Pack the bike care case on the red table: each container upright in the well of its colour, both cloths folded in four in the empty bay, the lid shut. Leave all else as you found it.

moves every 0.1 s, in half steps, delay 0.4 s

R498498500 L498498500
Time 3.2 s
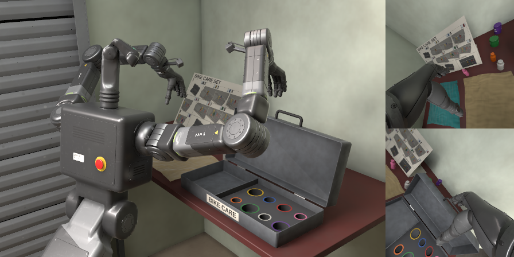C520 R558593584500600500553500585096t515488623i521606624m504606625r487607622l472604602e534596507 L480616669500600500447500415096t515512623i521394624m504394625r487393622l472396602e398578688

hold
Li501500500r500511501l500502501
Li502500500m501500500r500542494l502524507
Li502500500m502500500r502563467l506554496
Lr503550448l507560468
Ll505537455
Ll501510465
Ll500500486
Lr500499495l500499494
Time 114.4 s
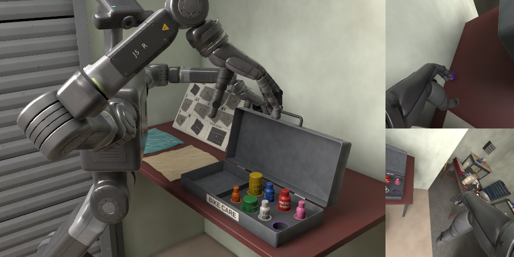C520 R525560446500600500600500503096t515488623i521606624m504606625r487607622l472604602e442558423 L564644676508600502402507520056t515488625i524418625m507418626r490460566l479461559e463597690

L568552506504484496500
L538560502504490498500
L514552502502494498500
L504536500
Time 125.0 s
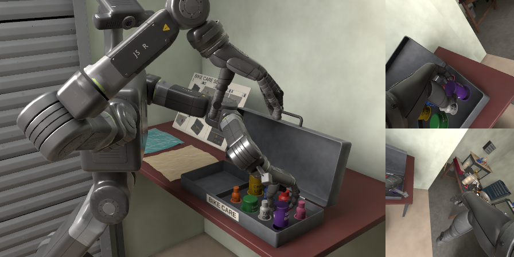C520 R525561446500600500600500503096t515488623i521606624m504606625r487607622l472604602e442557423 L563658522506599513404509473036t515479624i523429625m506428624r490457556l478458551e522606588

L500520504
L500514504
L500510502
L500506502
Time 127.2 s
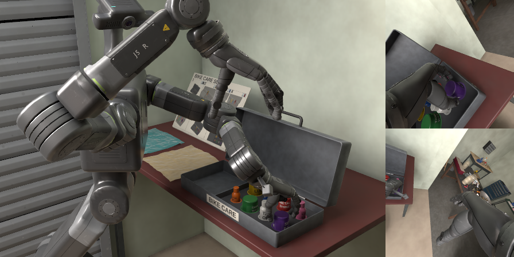C520 R525561445500600500600500503096t515488623i521606624m504606625r487607622l472604602e442557423 L563665522505599513404508473054t514488625i524419625m506419625r490458561l478460555e521610587

Lr500500501l500500501
hold
hold
L500480502
L500460502500502502500e508474502
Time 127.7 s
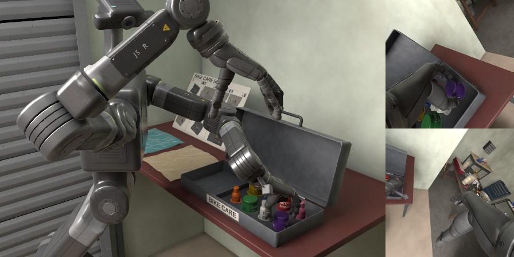C520 R525561445500600500600500503096t515488623i521606624m504606625r487607622l472604602e442557423 L563665522505599513404508473054t515488624i524419625m507419625r490460566l479461559e521610587

L498438506498504502500e514464510
L496424512496506502500e516462522
L488422528494512504500e520466548
L480432548492520504500e524460576
L474448564490526506500e522456600
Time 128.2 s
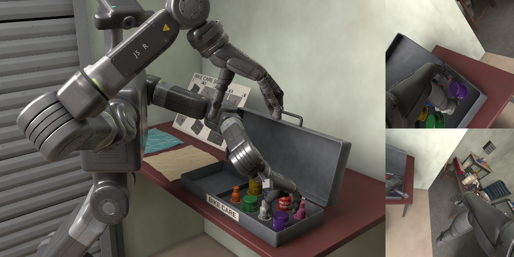C520 R525561445500600500600500503096t515488623i521606624m504606625r487607622l472604602e442557423 L563661522505599513404508474054t515488624i524419625m507419625r490460566l479461560e522608588

L470460572490528506500
L470474568492524506500
L474482558494520506500
L480488542496516504500
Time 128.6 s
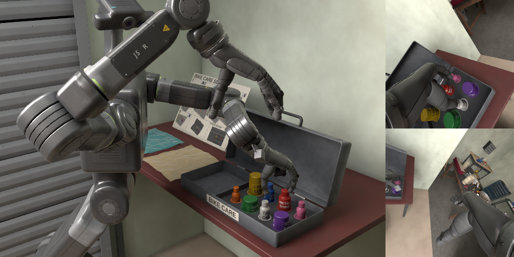C520 R525561445500600500600500503096t515488623i521606624m504606625r487607622l472604602e442557423 L560645529504600507401505485054t515488624i524419625m507419625r490460566l479461560e526600599

L486494530496512502500
L494496516
L498498508500502502500
hold
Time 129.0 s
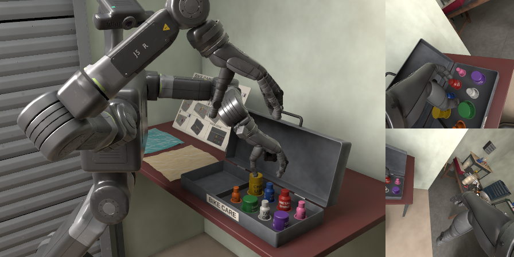C520 R525560446500600500600500503096t515488623i521606624m504606625r487607622l472604602e442558423 L555640541501600502400501500054t515488624i524419625m507419625r490460566l479461560e527597620

hold
hold
hold
L500500502
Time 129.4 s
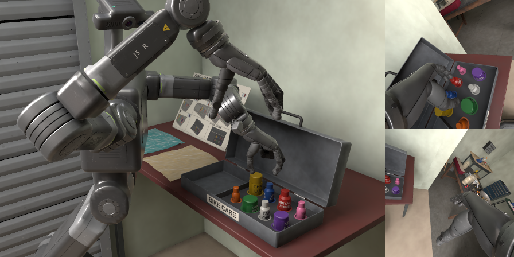C520 R525561445500600500600500503096t515488623i521606624m504606625r487607622l472604602e442558423 L553639545500600500400500506054t515488624i524419625m507419625r490460566l479461560e526597626

L502500502
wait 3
B499500503
B494500512
B488501525
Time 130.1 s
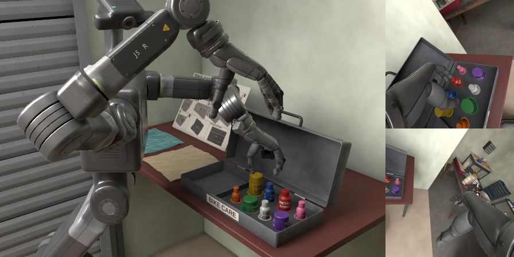C520 R525561445500600500600500503096t515488623i521606624m504606625r487607622l472604602e442558423 L553639545500600500400500506054t515488624i524419625m507419625r490460566l479461560e526597626

B482501538
B477501550
B473501559
L498498500 B469501567
B467501572
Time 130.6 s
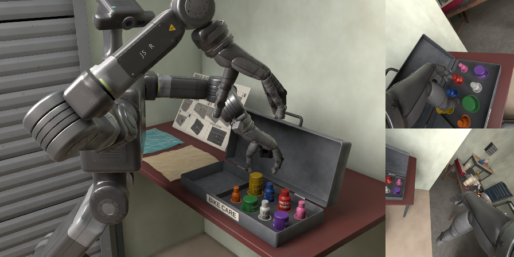C520 R528561449500600500600500507096t515488623i521606624m504606625r487607622l472604602e445558423 L552640549499600500400499502054t515488624i524419625m507419625r490460566l479461560e521597629

B466501574
B466501573
B467501571
B470501566
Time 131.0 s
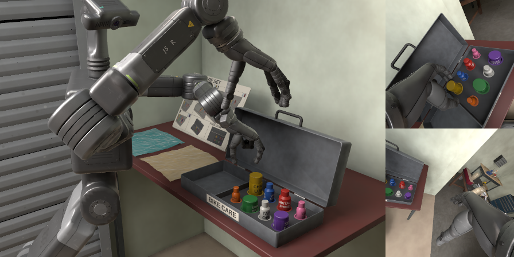C520 R533561465500600500597500524096t515488623i521606624m504606625r487607622l472604602e456558425 L539639567500600500401500485054t515488624i524419625m507419625r490460566l479461560e495597641

B473500559
B477500550
B482501540
B488501527
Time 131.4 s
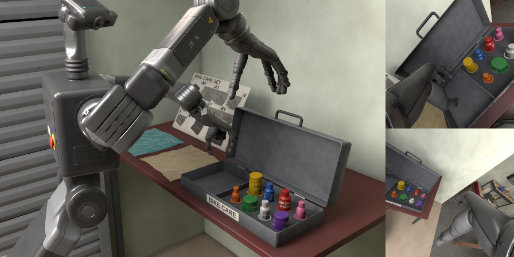C520 R535561484500600500590500543096t515488623i521606624m504606625r487607622l472604602e470558431 L521639585500600500406500466054t515488624i524419625m507419625r490460566l479461560e460597650

B494501514
hold
hold
hold
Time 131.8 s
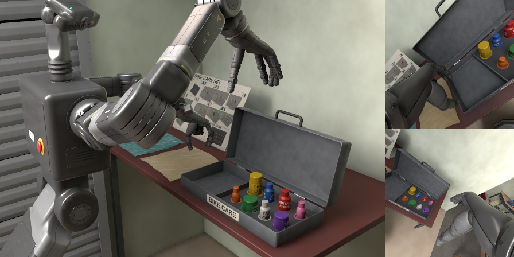C520 R535560500500600500582500558096t515488623i521606624m504606625r487607622l472604602e479558436 L504639598500600500413500450054t515488624i524419625m507419625r490460566l479461560e435597651

hold
hold
hold
hold
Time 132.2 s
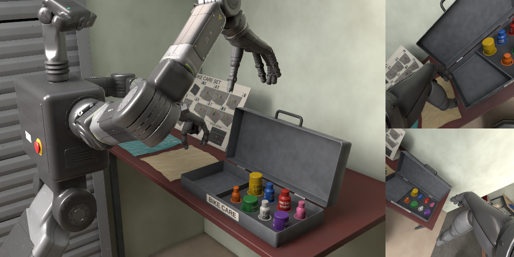C520 R535561504500600500580500560096t515488623i521606624m504606625r487607622l472604602e480558437 L500639600500600500415500447054t515488624i524419625m507419625r490460566l479461560e431597651

hold
hold
Rr500498500
Ri501500500m501500500r500475500l501490505
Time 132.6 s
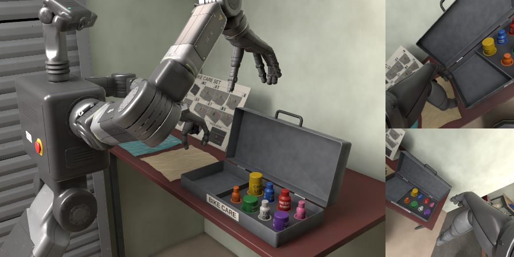C520 R535561504500600500580500560096t515488623i521606624m504606625r487607622l472604602e480558437 L500639600500600500415500447054t515488624i524419625m507419625r490460566l479461560e431597651

Ri502500500m502500500r501445484l504460505
Ri502500500r502442458l507438483
Rr502464447l506449456
Rr501489464l503477457
Rl500499477
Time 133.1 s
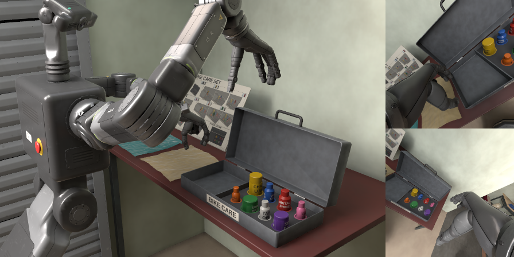C520 R535561504500600500580500560096t515488623i521606624m504606625r487599622l472602604e480558437 L500639600500600500415500447054t515488624i524419625m507419625r490460566l479461560e431597651

Rr501500496l500501494
Rl501500498
Rl501500498 L498500502498500500500
L496500502496502500500e494512504
